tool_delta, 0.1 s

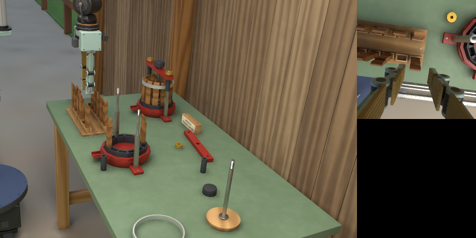R -324 611 1642, 1 100 -1, 45 -1 -89, 48. Base. Camera 832, 4 40 91, 100 -9 0

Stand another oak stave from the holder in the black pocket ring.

R499498530501499500500 B500500500
